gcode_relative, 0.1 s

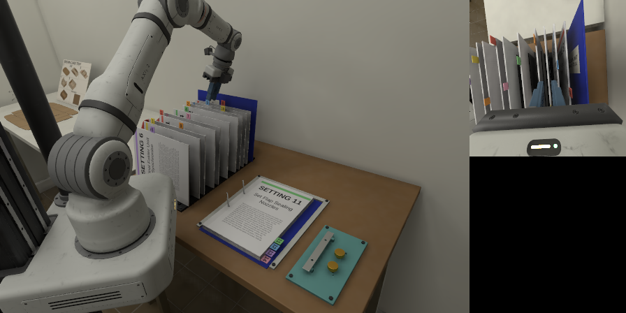R 313 602 254, -38 11 -92, 72 66 -22, 14. Base. Camera 280 -510 609, 8 87 -49, 99 -14 -8

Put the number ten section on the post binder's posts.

G91 G1 X-1.2 Y-1.1 Z-7.2
